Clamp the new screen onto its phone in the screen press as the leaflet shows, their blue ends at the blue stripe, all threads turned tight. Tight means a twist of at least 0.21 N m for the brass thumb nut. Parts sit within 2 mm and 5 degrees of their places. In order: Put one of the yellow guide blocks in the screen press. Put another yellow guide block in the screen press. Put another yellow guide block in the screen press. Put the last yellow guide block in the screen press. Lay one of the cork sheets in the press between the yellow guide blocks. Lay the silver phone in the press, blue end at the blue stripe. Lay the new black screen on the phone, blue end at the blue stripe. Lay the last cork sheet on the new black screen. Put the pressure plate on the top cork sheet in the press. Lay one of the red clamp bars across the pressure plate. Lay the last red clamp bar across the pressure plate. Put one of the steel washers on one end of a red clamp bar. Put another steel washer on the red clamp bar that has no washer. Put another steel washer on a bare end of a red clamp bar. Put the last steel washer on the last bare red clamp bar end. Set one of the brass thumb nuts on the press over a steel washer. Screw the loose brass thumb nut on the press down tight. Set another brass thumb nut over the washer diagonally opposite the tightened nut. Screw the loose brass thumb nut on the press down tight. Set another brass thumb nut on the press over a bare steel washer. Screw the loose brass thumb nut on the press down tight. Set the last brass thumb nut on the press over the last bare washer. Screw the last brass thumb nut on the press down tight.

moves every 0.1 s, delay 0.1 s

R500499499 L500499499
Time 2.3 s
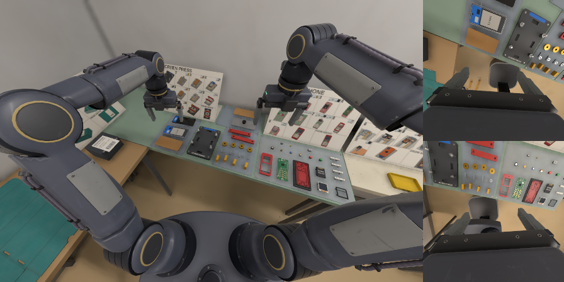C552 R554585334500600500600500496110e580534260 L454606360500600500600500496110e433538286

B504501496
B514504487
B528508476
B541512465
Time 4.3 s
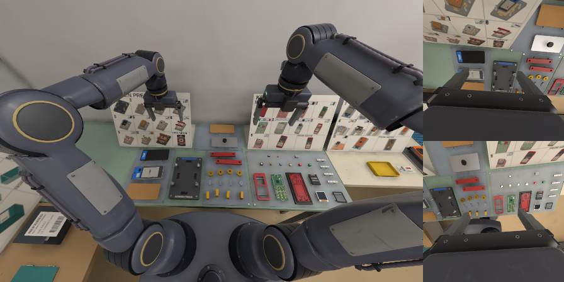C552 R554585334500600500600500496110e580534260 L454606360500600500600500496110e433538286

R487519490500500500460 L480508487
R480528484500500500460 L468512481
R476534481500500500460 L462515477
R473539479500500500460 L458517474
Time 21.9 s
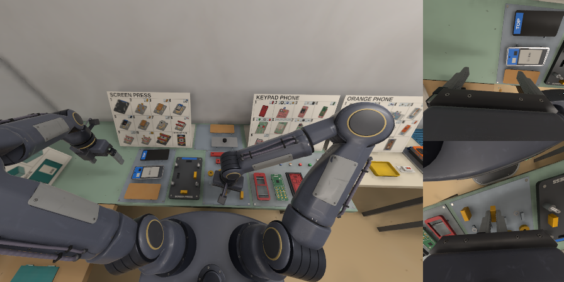C552 R516655302500600500404500530011e584558305 L391632323500600500600500496110e421535262

R461487535500533500500
R461487535501533500500
R461487534501533500500e467505513
R461487534501534501500e466506512
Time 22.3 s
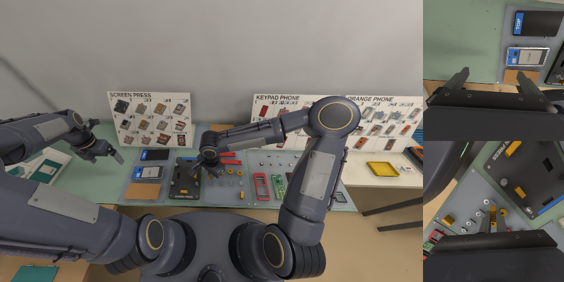C552 R497648319500600499435501576011e566558312 L392632323500600500600500496110e421535262

R461488535501534501500e464506511
R460489536501534500500e461507509
R463495534501533500500e461511508
R470511527501527501500
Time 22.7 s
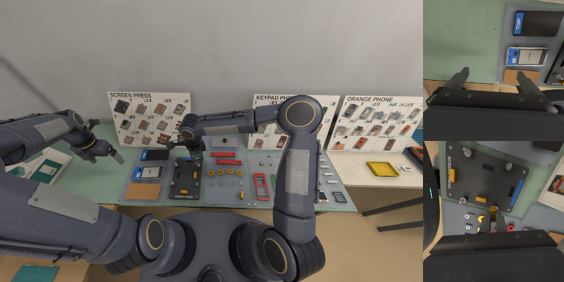C552 R482644333500600499474501596011e554561315 L392632323500600500600500496110e421535262

R479528519501519501500
R490531509501509500500
R498526502
R501513499500500501500
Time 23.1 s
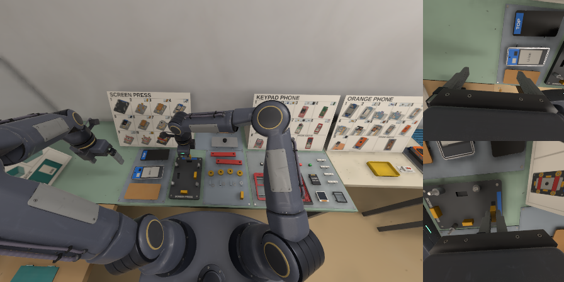C552 R472652342500600500503500600011e543568319 L392632323500600500600500496110e422535261

hold
hold
hold
R501501498
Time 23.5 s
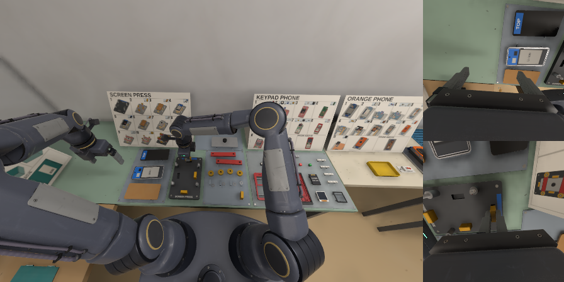C552 R472656342499600500504500600011e542569320 L392632323500600500600500496110e422535261

R502503498
R502506499
R501509499
R501509499
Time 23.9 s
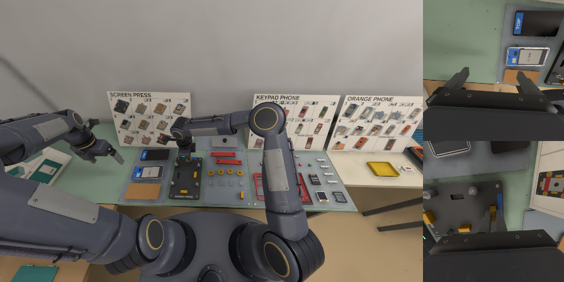C552 R472658341499600500503500600011e542569320 L392632323500600500600500496110e421535261

R501506499
R501504499
hold
hold
